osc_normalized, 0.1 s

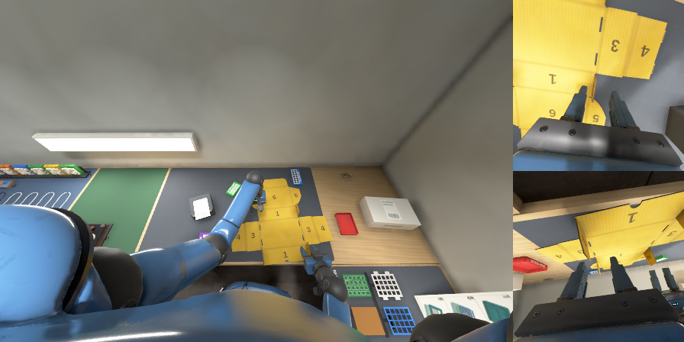R 342 -183 103, 68 20 -71, -26 97 2, 43. L 502 79 105, -13 -4 -99, -24 97 -1, 42. Base. Camera 104 12 925, 62 10 -78, 16 -99 0

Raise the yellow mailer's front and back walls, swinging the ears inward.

[-0.010, -0.018, -0.003, 0.002, -0.043, -0.006, 0.10, 0.069, 0.018, -0.021, -0.003, 0.014, 0.000, 0.12, 0.000, 0.000, 0.000]
